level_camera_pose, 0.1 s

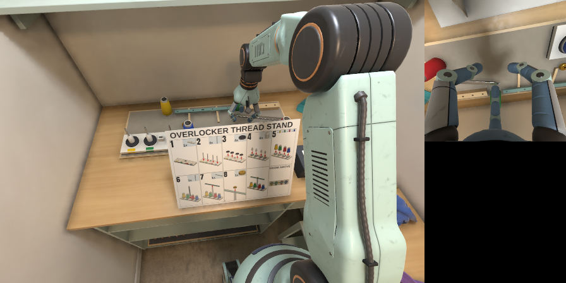R 121 564 535, -2 100 -1, -84 -1 55, 52, tips 0 -34 146, 30 17 147, -30 17 147. Base. Camera 707, 0 81 59, 100 0 0
R530641384498600499416499555052t500500500i500500500m500500500 B500500500

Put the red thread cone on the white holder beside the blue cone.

R543641385499600499425500566052i501501500m500501500
